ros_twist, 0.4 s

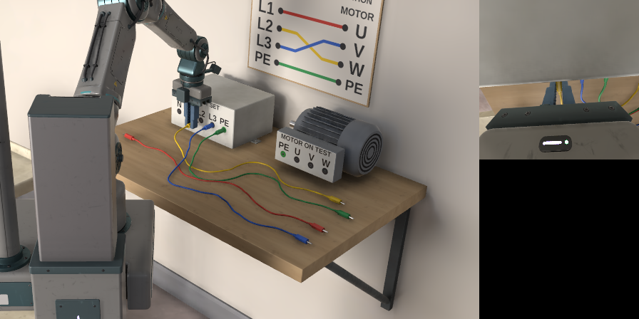R 600 -224 54, 2 -1 -100, -72 -69 -1, 11. Base. Camera -1280 -162 863, 89 -10 -44, -8 -100 5

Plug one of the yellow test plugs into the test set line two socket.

twist: {linear: {x: 0.009, y: -0.007, z: 0.003}, angular: {x: -0.02, y: -0.02, z: 0.00}}
gripper: {position: 0.000}
cmd_vel: {linear: {x: 0.000, y: 0.000}, angular: {z: 0.000}}
